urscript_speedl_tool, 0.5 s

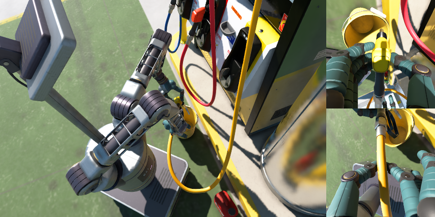R -187 1573 698, -23 89 40, 88 36 -31, 0, tips 0 -14 231, 37 124 232, 0 8 234, -37 124 232. L -155 1716 997, 39 86 -32, 92 -35 18, 48, tips 0 41 231, 37 -29 234, 0 -36 235, -37 -30 235. Camera 2184, -14 87 47, 99 16 0

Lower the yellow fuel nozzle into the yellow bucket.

speedl(in_tool([0.028, -0.005, 0.034, -0.05, -0.02, 0.21]), a=5) # right
rq_move(255) # right
set_thumb([0.000, 0.000, 0.000]) # right
set_index([0.000, 0.000, 0.000]) # right
set_middle([0.000, 0.000, 0.000]) # right
set_ring([0.000, 0.000, 0.000]) # right
speedl(in_tool([0.030, 0.000, 0.074, 0.21, -0.13, 0.04]), a=5) # left
rq_move(212) # left
set_thumb([0.000, 0.036, 0.011]) # left
set_index([0.000, -0.019, 0.005]) # left
set_middle([0.000, -0.022, 0.007]) # left
set_ring([0.000, -0.025, 0.008]) # left
